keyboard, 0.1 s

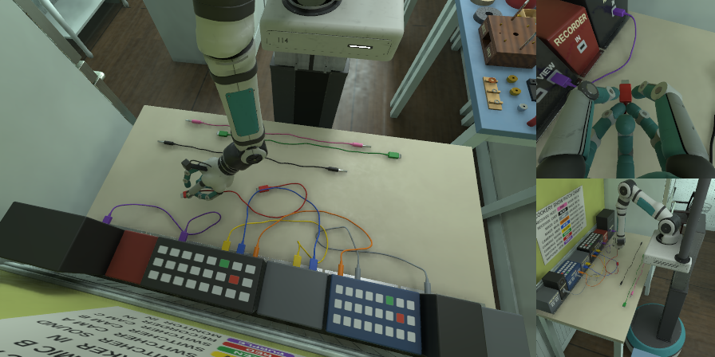R -261 661 267, -74 65 -19, 37 62 69, 22, tips 0 -28 146, 27 -9 147, 5 6 145, 12 -17 93, -7 -3 145. Base. Camera 735, -6 91 41, 100 7 0

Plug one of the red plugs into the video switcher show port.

> d2 r4 s4 q4 j1 x4
